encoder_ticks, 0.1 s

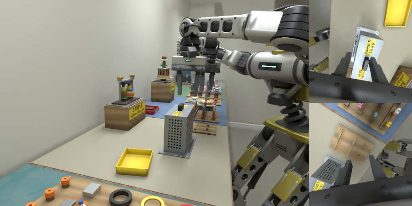R joints 121 56 -99 136 -66 90 156, 285 -181 197, 0 0 -100, -98 -21 0, 41. L joints 109 19 -95 81 108 -94 -59, 473 53 219, 0 -1 -100, 86 -52 0, 44. Torso joints 315. Base. Camera 739 704 335, -22 -95 -22, -98 22 2
3420,2688,923,3595,1292,3070,3825,41,3292,2261,964,2973,3277,984,1379,44,315,0,0,2048

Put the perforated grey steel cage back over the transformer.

3420,2689,923,3596,1291,3070,3825,41,3307,2356,971,3023,3280,954,1339,44,315,0,0,2048
